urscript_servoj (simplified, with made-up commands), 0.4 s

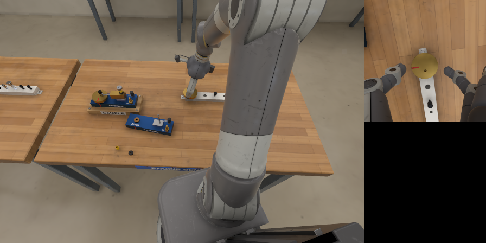R joints 20 21 7 112 -1 50 -6, 572 -71 87, 12 17 -98, 87 -49 2, 81, tips 0 -53 176, 30 123 158, 0 51 178, -30 121 160. Torso joints 745. Base. Camera 6 137 720, 51 -15 -85, -28 -96 0
servoj([0.3472, 0.3746, 0.1245, 1.9474, -0.0133, 0.8775, -0.1104])
rq_move(119)
set_thumb([0.000, -0.053, 0.176])
set_index([0.030, 0.123, 0.158])
set_middle([0.000, 0.051, 0.178])
set_ring([-0.030, 0.121, 0.160])
set_torso([0.745])
set_base([0.000, 0.000, 0.0000])

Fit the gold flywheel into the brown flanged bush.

servoj([0.3507, 0.3748, 0.1240, 1.9502, -0.0113, 0.8725, -0.1143])
rq_move(118)
set_thumb([0.000, -0.054, 0.176])
set_index([0.030, 0.125, 0.157])
set_middle([0.000, 0.052, 0.178])
set_ring([-0.030, 0.124, 0.157])
